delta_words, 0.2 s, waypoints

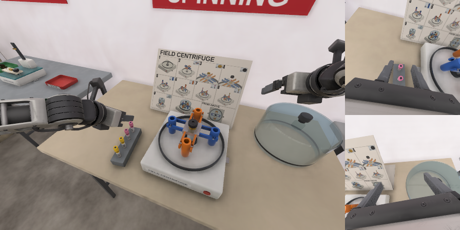R 361 253 369, 13 70 70, 98 0 -18, 110. L -177 349 362, 27 71 65, 92 0 -39, 47. Base. Head -1 44. Camera 490, 0 69 73, 100 0 0

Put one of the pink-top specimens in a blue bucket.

L down 2 away 1 tipaway 0 B500500500 E500500
